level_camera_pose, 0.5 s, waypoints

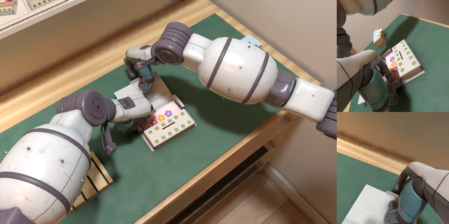R -116 748 592, -17 97 -15, -56 3 83, 17, tips 24 32 133, 25 85 135, 8 54 93. L -109 757 440, -5 99 15, -78 5 -63, 0, tips 24 -43 132, 27 -68 135, 9 -55 79. Base. Camera 1579, -2 84 54, 100 2 0
R471687398483597485444503583017t500500500i500500500m500500500 L473689360495599515422505437000t500500500i500500500m500500500 B500500500

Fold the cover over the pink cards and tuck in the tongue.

R472692396479597492444495583016t500501501i500499500 L473691360494599515422505437000t502487494i502511495
